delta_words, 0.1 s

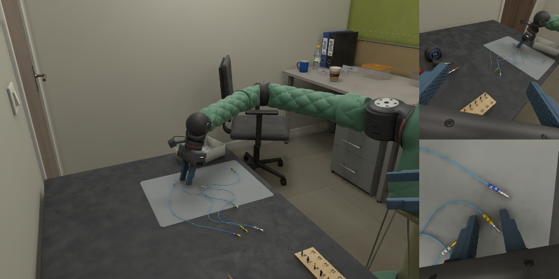R -101 623 1043, -25 95 -19, -62 0 78, 30. L 363 374 571, -86 29 41, 45 6 89, 110. Camera 637, -1 41 91, 100 2 0

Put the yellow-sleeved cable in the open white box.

R down 1 close 3 L right 0 tipaway 0
